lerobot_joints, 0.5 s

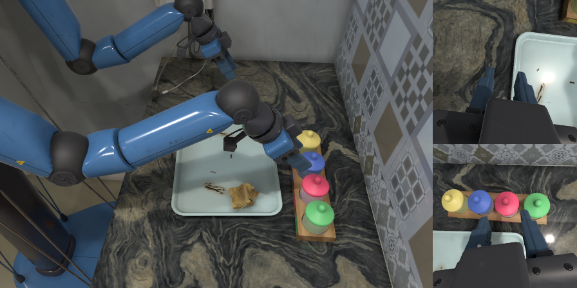R joints -14 31 81 0 -73 0, 725 -52 199, 61 16 -78, 25 -97 0, 45. L joints 13 8 111 6 -89 -11, 564 300 151, 50 0 -87, 0 -100 0, 32. Torso joints 775. Base. Camera 588 -517 752, -6 66 -75, 100 8 -1
{"right_j1.pos": -14.1, "right_j2.pos": 30.9, "right_j3.pos": 81.2, "right_j4.pos": 0.3, "right_j5.pos": -73.1, "right_j6.pos": 0.0, "right_grip.pos": 48, "left_j1.pos": 12.6, "left_j2.pos": 7.8, "left_j3.pos": 110.8, "left_j4.pos": 6.1, "left_j5.pos": -89.2, "left_j6.pos": -11.2, "left_grip.pos": 34, "t1.pos": 775.1, "forward.pos": 0.0, "left.pos": 0.0, "turn_left.pos": 0.0}

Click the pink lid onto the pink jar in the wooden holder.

{"right_j1.pos": -14.1, "right_j2.pos": 30.7, "right_j3.pos": 83.1, "right_j4.pos": 0.3, "right_j5.pos": -74.9, "right_j6.pos": 0.0, "right_grip.pos": 48, "left_j1.pos": 12.6, "left_j2.pos": 7.8, "left_j3.pos": 110.9, "left_j4.pos": 6.1, "left_j5.pos": -89.3, "left_j6.pos": -11.2, "left_grip.pos": 34, "t1.pos": 775.1, "forward.pos": 0.0, "left.pos": 0.2, "turn_left.pos": 0.0}
